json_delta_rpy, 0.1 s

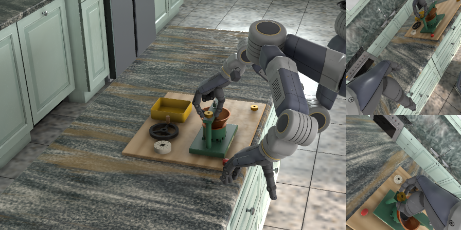R 509 -150 1043, -1 1 -100, 100 -4 -1, 28, tips 16 26 124, 25 69 125, 5 68 125, -10 40 59, -21 40 53. L 369 290 1084, 0 0 -100, -82 57 0, 96, tips 15 12 123, 21 -105 124, 4 -106 125, -13 -107 122, -28 -104 102. Base. Camera 384 1392 1865, 14 -87 -47, -99 -14 -3

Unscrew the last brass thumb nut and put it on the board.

{"right": {"position": {"x": -0.3, "y": 0.6, "z": -0.8}, "rotation": {"roll": 0.2, "pitch": -0.1, "yaw": -11.9}, "grip": 0.30, "middle": {"middle_x": 0.9, "middle_y": 0.7, "middle_z": 0.1}, "ring": {"ring_x": 0.0, "ring_y": 0.1, "ring_z": 2.4}}}
